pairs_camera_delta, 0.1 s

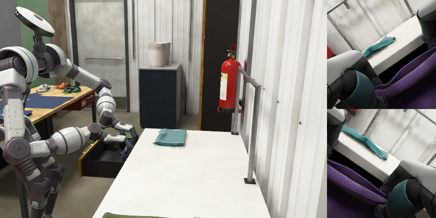R -233 283 1844, 42 89 21, 91 -39 -15, 5, tips 23 44 153, 31 69 155, 7 68 154. L -212 233 2015, 39 91 15, -89 34 30, 5, tips 20 -44 153, 25 -69 154, 6 -68 154. Base. Camera 1502, 0 -97 -26

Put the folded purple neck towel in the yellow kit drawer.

R: position x=-16 y=+14 z=+6 rotation rx=+0.0 ry=-0.4 rz=+1.4 grip=-5 thumb thumb_x=+3 thumb_y=+35 thumb_z=-14 index index_x=-2 index_y=-22 index_z=-10 middle middle_x=+0 middle_y=-10 middle_z=-5 | L: position x=-17 y=+14 z=+6 rotation rx=+0.1 ry=-0.3 rz=+0.8 grip=-5 thumb thumb_x=+5 thumb_y=-35 thumb_z=-15 index index_x=+3 index_y=+23 index_z=-10 middle middle_x=+1 middle_y=+10 middle_z=-5 | base forward=+0 left=+0 turn_left=+0.0
